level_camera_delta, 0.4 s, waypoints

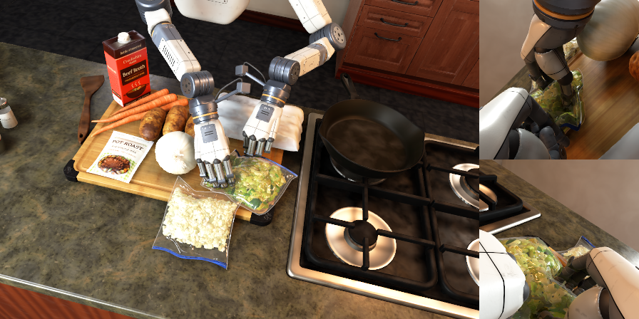R 41 705 574, 31 95 -10, 10 -14 -99, 34, tips 21 25 123, 21 75 126, 4 72 126, -12 74 122, -27 67 109. L 93 705 644, -6 99 -15, 40 16 90, 0, tips 21 -44 81, 17 -48 125, 6 -44 74, -10 -40 66, -22 -39 59. Camera 741, 7 75 66, 100 -10 0

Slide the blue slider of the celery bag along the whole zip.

R499510504502500501498t494498501i500495499m500496499r500498500l500499500 L492499504500500500500t500500500i499496501m500500500r500500501l500500501
